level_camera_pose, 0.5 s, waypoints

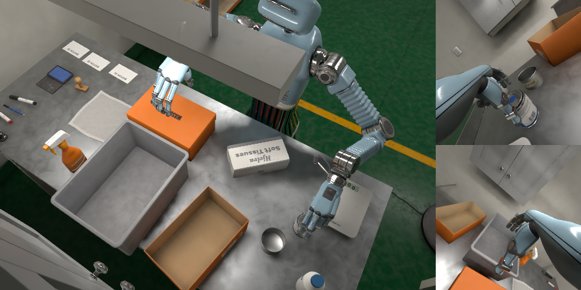R -119 787 651, 0 100 0, -53 0 -85, 108, tips 16 23 126, 25 155 127, 7 155 127, -11 156 122, -28 156 103. L 324 1100 355, -11 98 -18, 52 21 83, 99, tips 16 -31 128, 26 -146 128, 6 -147 128, -9 -63 72, -20 -61 63. Camera 1188, 1 86 52, 100 -1 0
R470697413500600500447500415108t500500500i500500500m500500500r500500500l500500500 L581775339489598482552521583099t500500500i500500500m500500500r500500500l500500500

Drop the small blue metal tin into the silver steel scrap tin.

L581782339489598482552521583099l501500500
